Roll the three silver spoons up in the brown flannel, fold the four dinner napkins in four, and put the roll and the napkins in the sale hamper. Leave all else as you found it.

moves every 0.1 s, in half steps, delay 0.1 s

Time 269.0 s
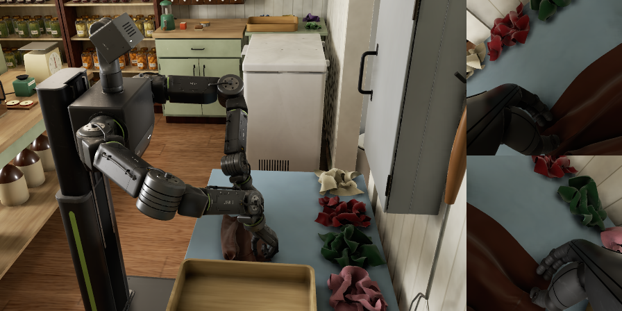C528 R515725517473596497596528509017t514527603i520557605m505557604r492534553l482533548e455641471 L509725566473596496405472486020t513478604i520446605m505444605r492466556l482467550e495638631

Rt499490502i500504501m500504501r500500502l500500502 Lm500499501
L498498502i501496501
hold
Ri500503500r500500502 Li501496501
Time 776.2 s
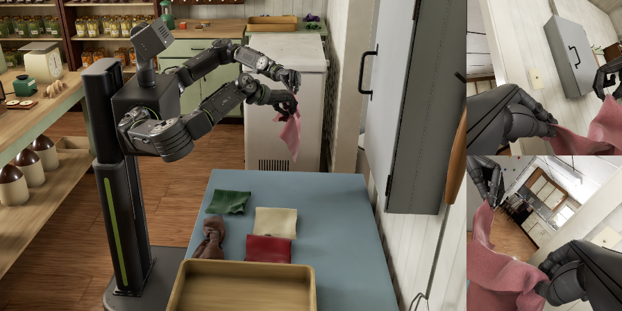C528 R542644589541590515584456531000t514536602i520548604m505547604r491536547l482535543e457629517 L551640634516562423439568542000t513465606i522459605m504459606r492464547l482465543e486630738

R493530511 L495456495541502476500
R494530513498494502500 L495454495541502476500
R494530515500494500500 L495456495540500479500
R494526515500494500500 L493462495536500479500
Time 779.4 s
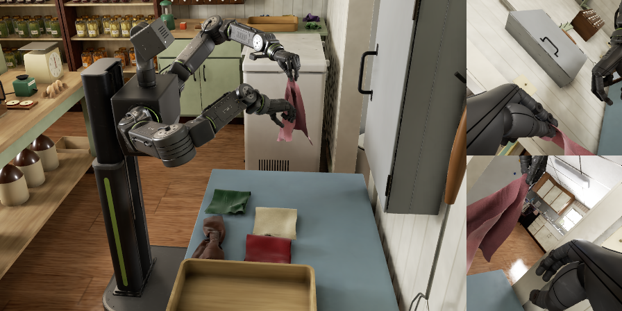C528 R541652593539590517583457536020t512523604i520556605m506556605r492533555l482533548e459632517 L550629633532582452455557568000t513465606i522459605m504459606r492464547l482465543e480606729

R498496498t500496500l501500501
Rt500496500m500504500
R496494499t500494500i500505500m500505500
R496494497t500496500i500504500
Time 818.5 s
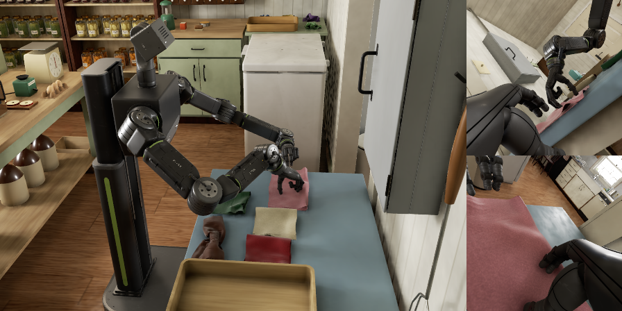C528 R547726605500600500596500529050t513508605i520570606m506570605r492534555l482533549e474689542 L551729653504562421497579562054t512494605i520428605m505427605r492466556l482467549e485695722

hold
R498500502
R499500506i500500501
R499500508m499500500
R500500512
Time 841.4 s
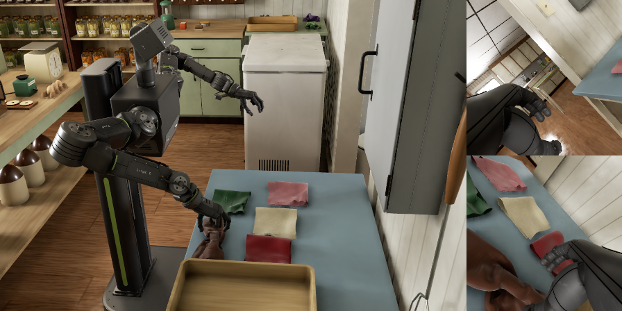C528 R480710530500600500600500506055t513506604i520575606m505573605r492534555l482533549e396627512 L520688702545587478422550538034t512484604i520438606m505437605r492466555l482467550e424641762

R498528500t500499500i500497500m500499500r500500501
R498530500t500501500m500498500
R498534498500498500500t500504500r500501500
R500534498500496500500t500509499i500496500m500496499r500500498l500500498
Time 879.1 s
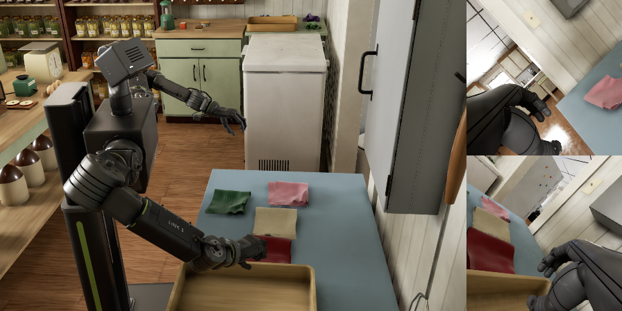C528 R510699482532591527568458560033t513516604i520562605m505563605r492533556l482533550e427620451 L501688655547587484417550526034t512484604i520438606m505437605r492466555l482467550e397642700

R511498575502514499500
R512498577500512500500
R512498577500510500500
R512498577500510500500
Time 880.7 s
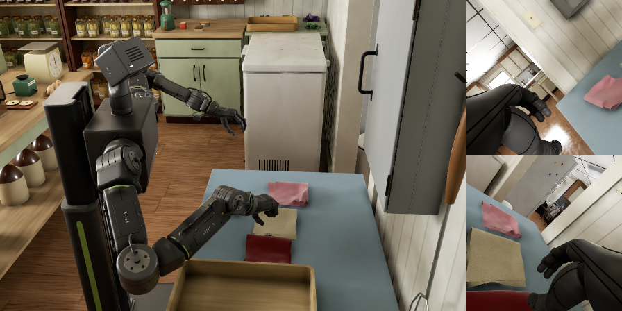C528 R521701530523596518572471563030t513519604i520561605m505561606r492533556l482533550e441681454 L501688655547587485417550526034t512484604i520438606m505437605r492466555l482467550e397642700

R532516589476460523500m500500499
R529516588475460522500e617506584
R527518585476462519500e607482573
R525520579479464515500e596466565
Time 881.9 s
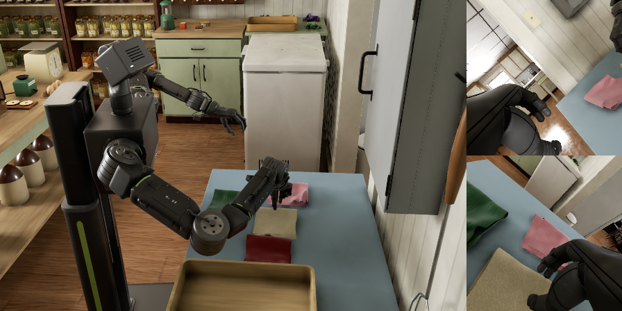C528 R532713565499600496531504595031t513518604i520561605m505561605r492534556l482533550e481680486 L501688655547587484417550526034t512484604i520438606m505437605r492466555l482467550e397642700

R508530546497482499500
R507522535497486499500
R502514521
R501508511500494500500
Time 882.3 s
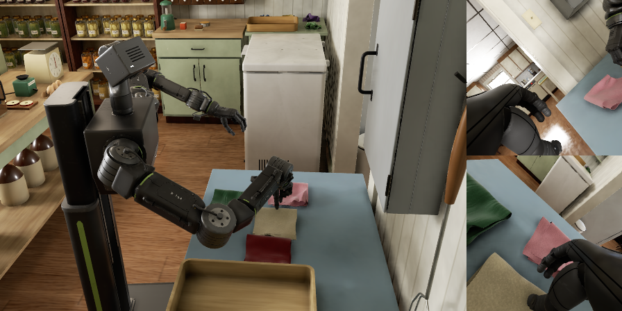C528 R533718573499600495521505598031t513518604i520561605m505561605r492534556l482533550e484681494 L501688655547587484417550526034t512484604i520438606m505437605r492466555l482467550e397642700

hold
hold
hold
hold
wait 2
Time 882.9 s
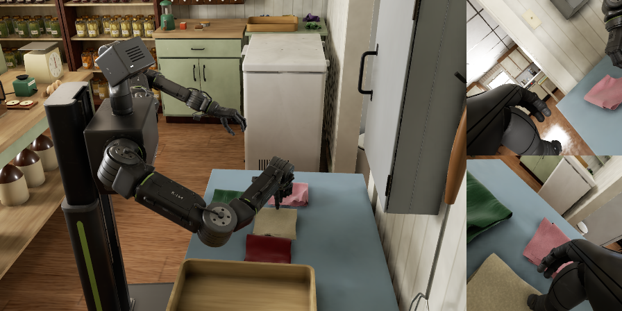C528 R533718574499600495519505598031t513518604i520561605m505561605r492534556l482533550e485682496 L501688655547587484417550526034t512484604i520438606m505437605r492466555l482467550e397642700

R498498496
R497498495
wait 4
R499504498
R499508498
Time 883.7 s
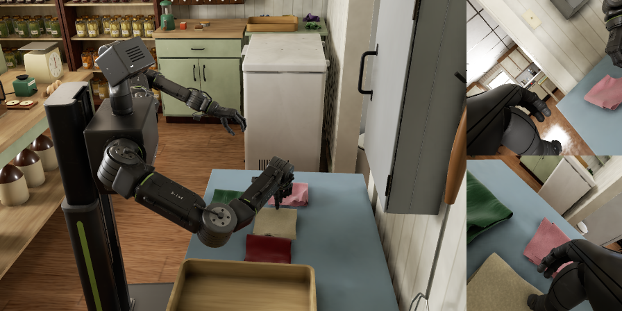C528 R533718573499600495519505598031t513518604i520561605m505561605r492534556l482533550e485682495 L501688655547587484417550526034t512484604i520438606m505437605r492466555l482467550e397642700

R499516498
R497520499
R497522499500502500500
R497522499
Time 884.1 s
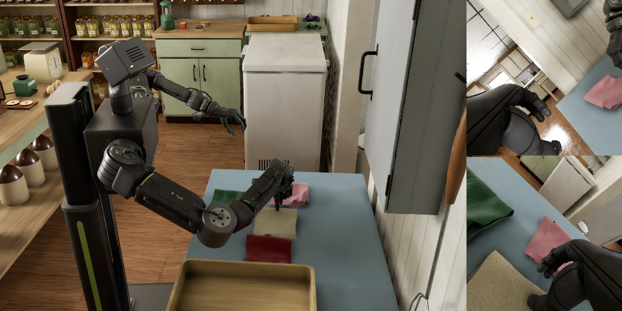C528 R533720573499600495519505598031t513518604i520561605m505561605r492534556l482533550e484682495 L501688655547587484417550526034t512484604i520438606m505437605r492466555l482467550e397642700

R497518499
R499516498
hold
hold
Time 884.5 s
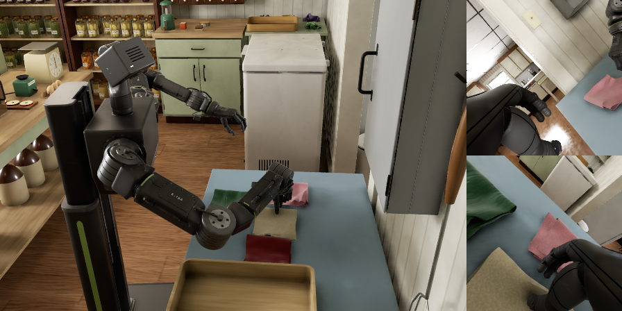C528 R533724573499600495520505598031t513518604i520561605m505561605r492534556l482533550e484684496 L501688655547587484417550526034t512484604i520438606m505437605r492466555l482467550e397642700

hold
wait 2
R497500499
R497502499
R497504499
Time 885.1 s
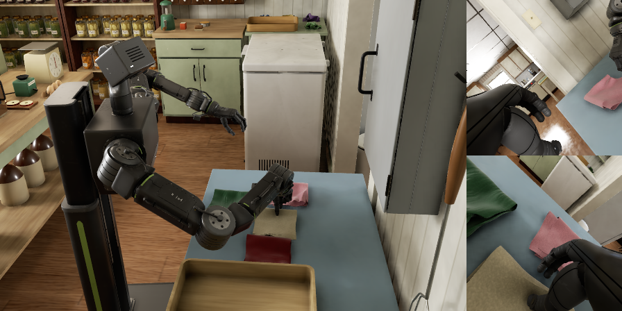C528 R533724573499600495520505598031t513518604i520561605m505561605r492534556l482533550e484684496 L501688655547587484417550526034t512484604i520438606m505437605r492466555l482467550e397642700

R499504498
R499506498
R500506500
R498506501
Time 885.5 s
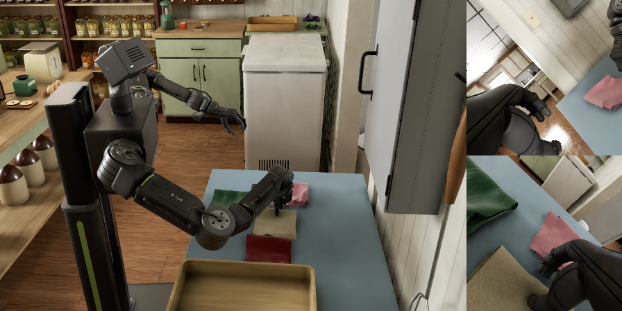C528 R533725573499600495520505598031t513518604i520561605m505561605r492534556l482533550e484685496 L501688655547587484417550526034t512484604i520438606m505437605r492466555l482467550e397642700

R497506499
R497506499
R499506498
R499504498
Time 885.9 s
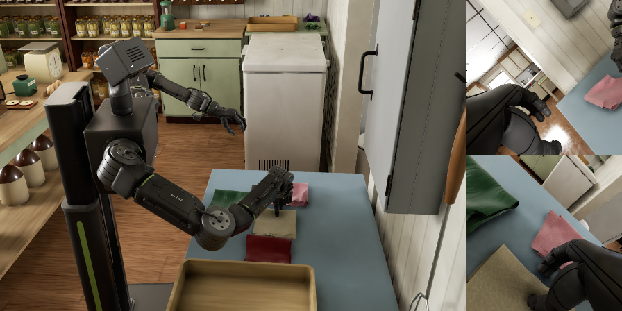C528 R533726573499600495520505598031t513518604i520561605m505561605r492534556l482533550e483685496 L501688655547587484417550526034t512484604i520438606m505437605r492466555l482467550e397642700

hold
R499498498
Rt500501500
hold
Ri500500501
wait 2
R498500496t500501500i500499500m500499500
Rt500504499i500497499
R497500495t501512498i499492498m500495499r500500498l500500499
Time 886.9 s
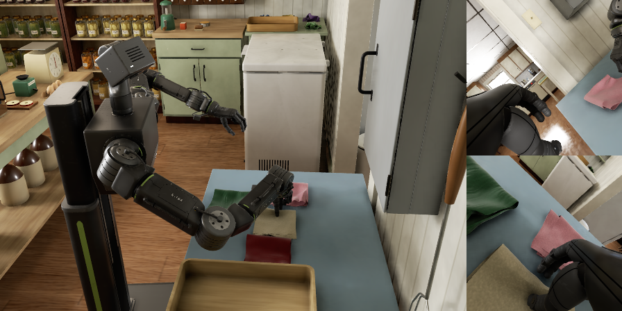C528 R533726573499600495520505598030t513518604i520560606m505561605r492534556l482533550e483685496 L501688655547587484417550526034t512484604i520438606m505437605r492466555l482467550e397642700

R496500493502498499500t501516496i499491498m500493498l500500498
R496500493t502520494i499489497m499490497r500500497l501500498
R496498493t502519493i499489497m499490497l501500498
R498498492m500492497r500500498l501500498
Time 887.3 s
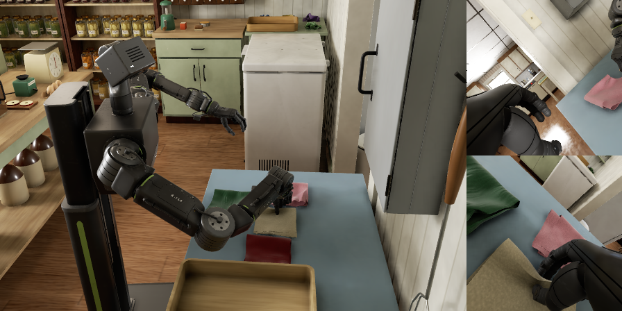C528 R533726573499600495520505598007t514533601i519552604m505554603r492534554l482533548e483685495 L501688655547587484417550526034t512484604i520438606m505437605r492466555l482467550e397642700

R498498492503500501500i499491497m500494498r500500498l500500498
R498500492504500500500t501508497i499491498m500495499r500500498l500500498
R498500492508500498500t500505498i499492498m500496500r500500498l500500498
R496498493514500497500t500504499i499493498m500497500r500500498
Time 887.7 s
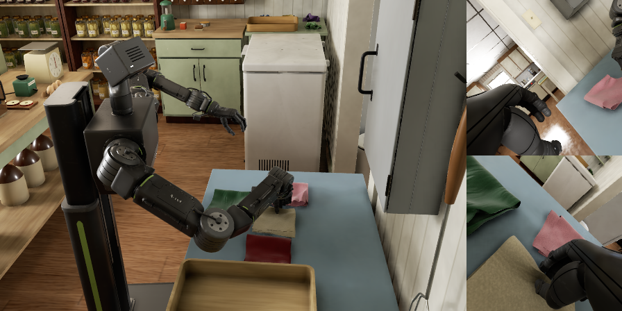C528 R533726572499600496519504598001t514537600i519551604m505550602r492534551l483533546e483685495 L501688655547587484417550526034t512484604i520438606m505437605r492466555l482467550e397642700

R495498491521500496500t500502500i499494498m500498500r500500498l500501498
R495496491525500496500t500499501i500496499m500499500r500501498
R497496490526500494500t500498502
R498498492524500494500l500501500
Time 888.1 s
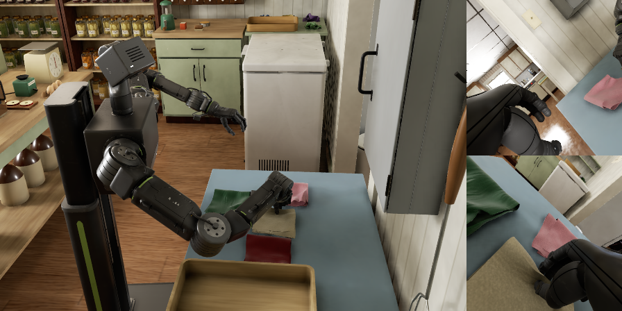C528 R533726571501600505519495598002t514536601i519550605m505550604r492534549l482534544e480687492 L501688655547587484417550526034t512484604i520438606m505437605r492466555l482467550e397642700

R499498494521500496500t500499501i500498500m500500501r499501499
Rt499499500r499501500
R498498496t499498501r500500501l500500501
Rt499498501r500500502l500499502
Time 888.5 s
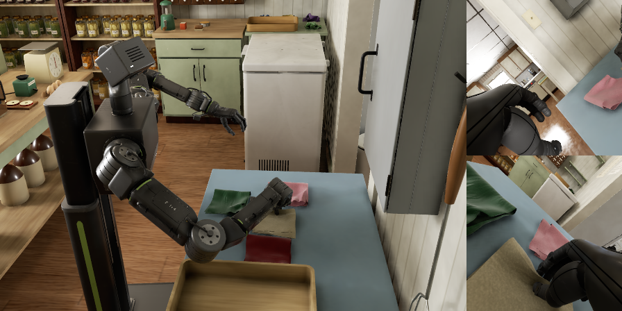C528 R533725571503599516519484597003t514533603i520548605m505550604r491535548l482534543e477690489 L501688655547587484417550526034t512484604i520438606m505437605r492466555l482467550e397642700

Rt500497501r500499503l500499503
Rr500499503
Rr500499503l501500502
Rm500501500l501500502
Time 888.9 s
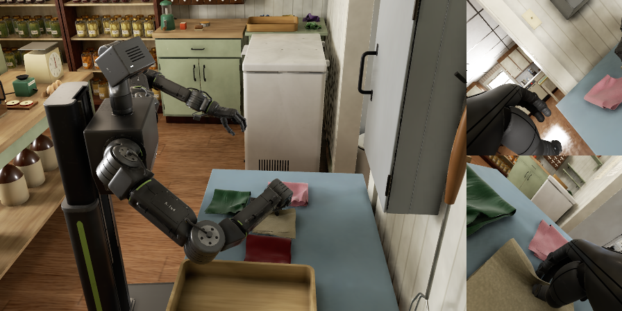C528 R533725571503598517519483597005t513531604i520548605m505550605r492534551l482533546e477690489 L501688655547587484417550526034t512484604i520438606m505437605r492466555l482467550e397642700

Ri500500501r500500502
Rt500503500i500498500m500498500r500500501
Rt501507498i499496499m500496499r500501499l500500499
Rt501509497i499495498m500495498r500500498l500500498
Rt501509497i499495498m500496498r500500498
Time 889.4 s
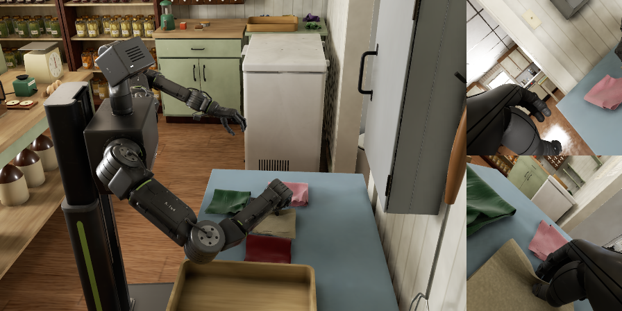C528 R533725571503598517519483597002t513533603i520547605m505549604r492534552l482533547e477690489 L501688655547587484417550526034t512484604i520438606m505437605r492466555l482467550e397642700

Rr500500498l500500498
Rr500500498
Rr500500498l500501498
Rr500500498
Rr500501498l500501498
hold
Rr500501499l500501499
R499496498
R499492498497500499500r499501499
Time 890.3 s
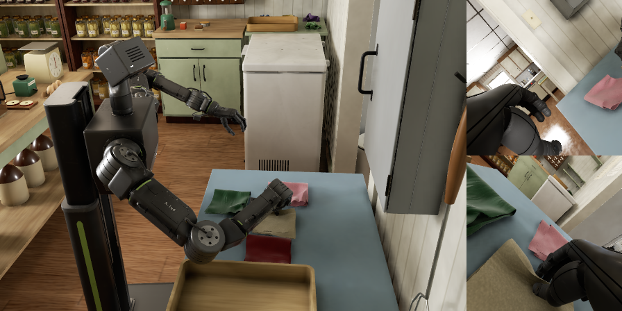C528 R533725571503598517519483597002t513533603i520547605m506548604r492535548l482535543e477690489 L501688655547587484417550526034t512484604i520438606m505437605r492466555l482467550e397642700

R498484496496500500500
R496476497491502500500
R495470496491502500500
R497466495491502500500
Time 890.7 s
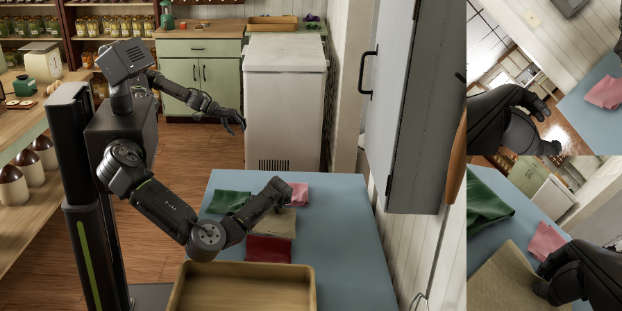C528 R533723570503599514519485597001t513533603i520547605m506548604r491536547l482535543e477689488 L501688655547587484417550526034t512484604i520438606m505437605r492466555l482467550e397642700

R498462492492500502500
R497460490
R495456487495502503500
R494454483
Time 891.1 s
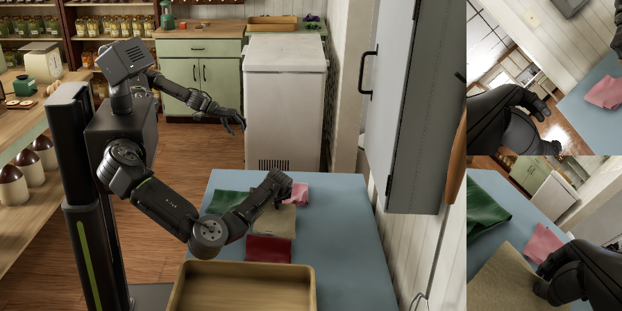C528 R533718569503599510520489597001t513533603i520547605m506548604r491536547l482535543e479686488 L501688655547587484417550526034t512484604i520438606m505437605r492466555l482467550e397642700

R494450479496504500500
R494448476496504500500
R492446475
R491446473498504501500
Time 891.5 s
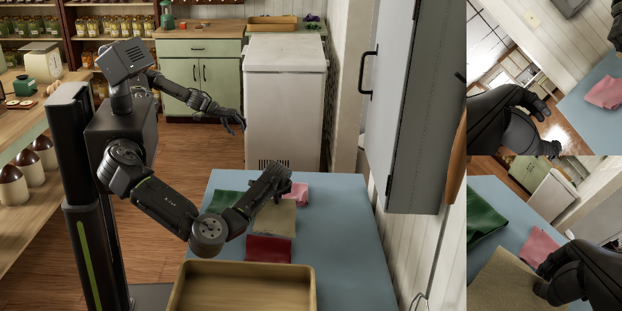C528 R532711566502600508522492597001t513533603i520547605m506548604r491536547l482535543e480683486 L501688655547587484417550526034t512484604i520438606m505437605r492466555l482467550e397642700

R492444471
R491444469500506500500
R490444467502508499500
R488442463504510498500
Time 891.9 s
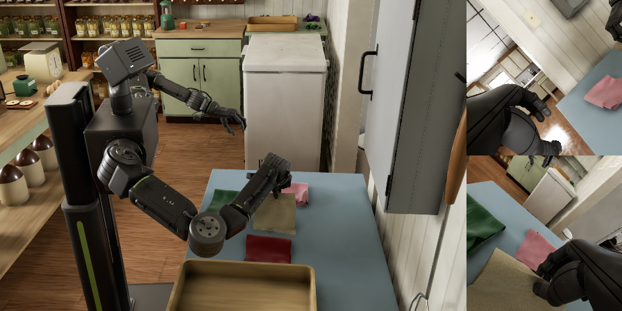C528 R531702562502600507524492597001t513533603i520547605m506548604r491536547l482535543e479679482 L501688655547587484417550526034t512484604i520438606m505437605r492466555l482467550e397642700

R485440463506512499500
R484440461506512499500e482472460
R486442460506512499500
R487446462506512499500
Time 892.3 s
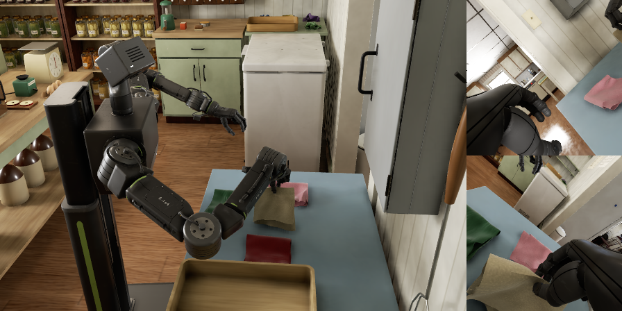C528 R529693557504599510530489595001t513533603i520547605m506548604r491536547l482535543e477676477 L501688655547587484417550526034t512484604i520438606m505437605r492466555l482467550e397642700

R488454468506512499500
R489462474506510499500
R493474481
R494484488
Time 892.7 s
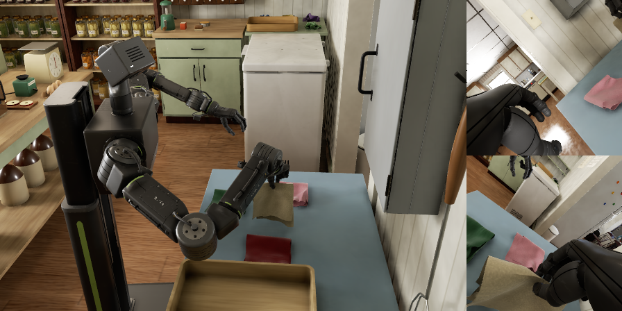C528 R528687552505599513535486593001t513534603i520547605m506548604r491536547l482535543e474672472 L501688655547587484417550526034t512484604i520438606m505437605r492466555l482467550e397642700

hold
hold
hold
hold
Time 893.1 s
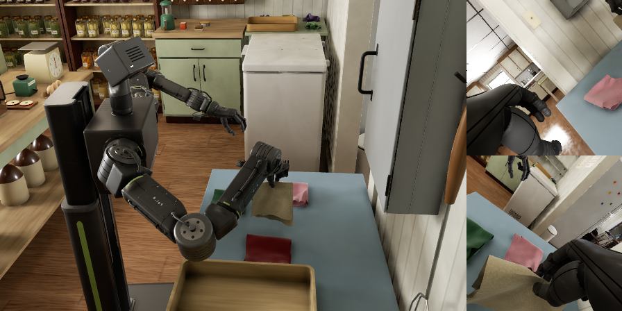C528 R527685551505599513536486592001t513534603i520547605m506548604r491536547l482535543e473672471 L501688655547587484417550526034t512484604i520438606m505437605r492466555l482467550e397642700

hold
hold
hold
hold
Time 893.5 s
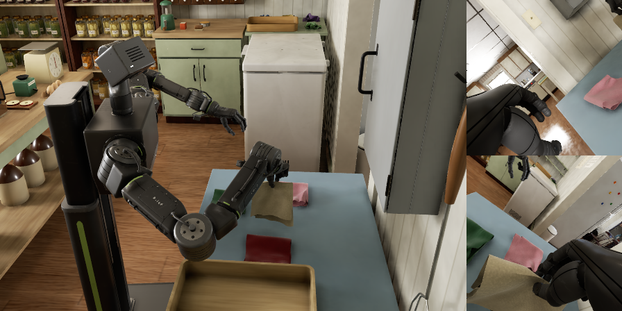C528 R527685551505599513536486592001t513534603i520547605m506548604r491536547l482535543e473672471 L501688655547587484417550526034t512484604i520438606m505437605r492466555l482467550e397642700

hold
hold
hold
hold
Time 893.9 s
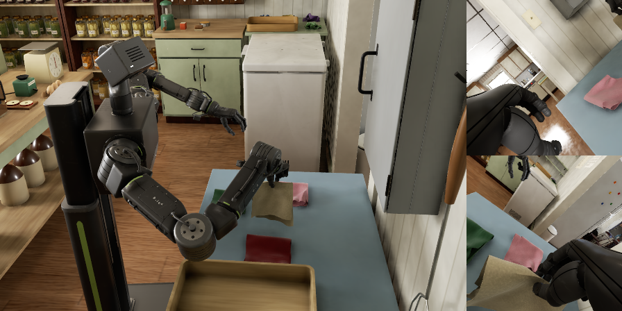C528 R527685551505599513536486592001t513534603i520547605m506548604r491536547l482535543e473672471 L501688655547587484417550526034t512484604i520438606m505437605r492466555l482467550e397642700

hold
hold
hold
hold
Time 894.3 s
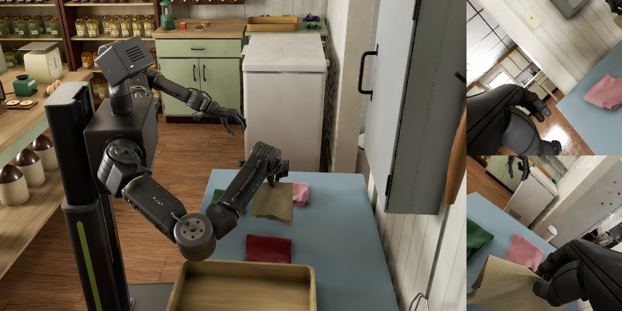C528 R527685551505599513536486592001t513534603i520547605m506548604r491536547l482535543e473672471 L501688655547587484417550526034t512484604i520438606m505437605r492466555l482467550e397642700

hold
hold
hold
hold
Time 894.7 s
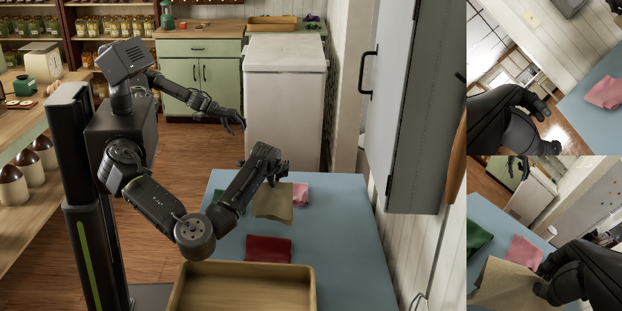C528 R527685551505599513536486592001t513534603i520547605m506548604r491536547l482535543e473672471 L501688655547587484417550526034t512484604i520438606m505437605r492466555l482467550e397642700

hold
hold
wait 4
R495492491500506500500
R492486479500510500500
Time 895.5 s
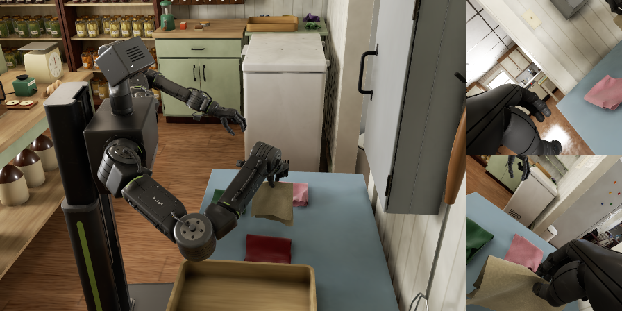C528 R527685551505599513536486592001t513534603i520547605m506548604r491536547l482535543e473672471 L501688655547587484417550526034t512484604i520438606m505437605r492466555l482467550e397642700

R487476466500516500500
R484472455500522500500
R479468446500526500500
R475466438500530500500
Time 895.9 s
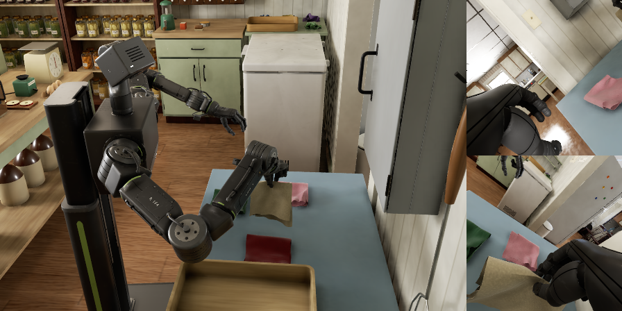C528 R526682546506599513544486589001t513534603i520547605m506548604r491536547l482535543e471670467 L501688655547587484417550526034t512484604i520438606m505437605r492466555l482467550e397642700

R473466433500532500500
R471468430500534500500
R470472428500534500500t501508497
R468478429498534501500
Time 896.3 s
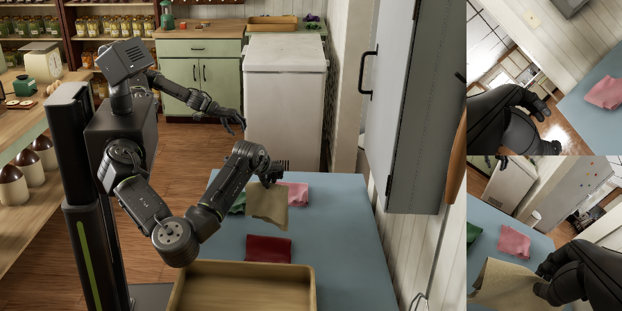C528 R522677536509599512558485580001t513534603i520547605m506548604r491536547l482535543e463667460 L501688655547587484417550526034t512484604i520438606m505437605r492466555l482467550e397642700

R468484429498534501500
R466490430498534501500
R465492426499536503500
R462494425499536503500
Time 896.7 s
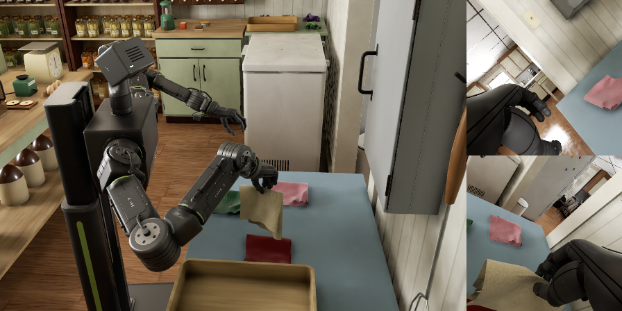C528 R518675525510599509572486568001t513534603i520547605m506548604r491536547l482535543e453662453 L501688655547587484417550526034t512484604i520438606m505437605r492466555l482467550e397642700

R460494422497538504500
R457496421497538504500
R456496419497538504500
R455496420498538505500
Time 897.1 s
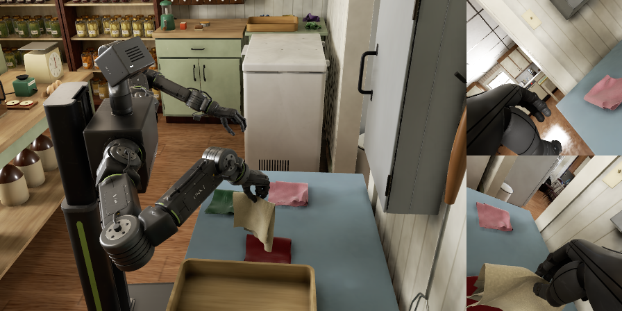C528 R512674513510599507584488553001t513534603i520547605m506548604r491536547l482535543e440656447 L501688655547587484417550526034t512484604i520438606m505437605r492466555l482467550e397642700

R453496421496538506500m499496499
R455498424496536506500
R455498429496536506500
R457498432496534506500i499494498
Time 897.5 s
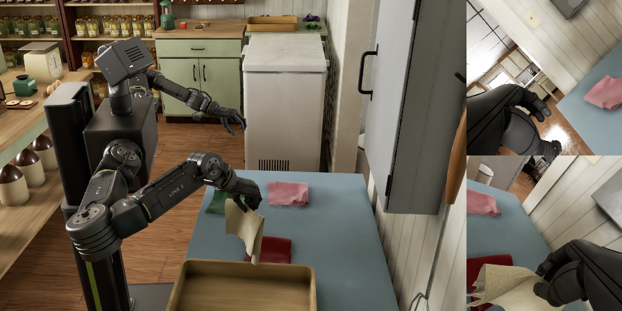C528 R505674501509600503593491535001t512534603i520547605m505548604r491536547l482535543e424646444 L501688655547587484417550526034t512484604i520438606m505437605r492466555l482467550e397642700

R457498437498532505500e422454510
R457500439498532505500e423458512
R456504440499530507500e427464515
R454508440499532507500
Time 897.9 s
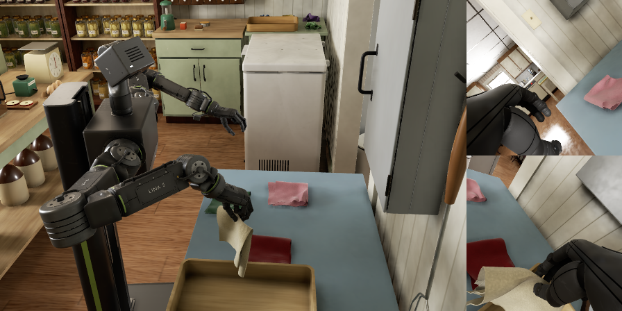C528 R499674491506600501598494519001t512533603i520546605m505548604r491536547l482535543e411638445 L501688655547587484417550526034t512484604i520438606m505437605r492466555l482467550e397642700

R452512441499530507500
R454516445500530509500
R458518449498526510500
R464520456498524510500
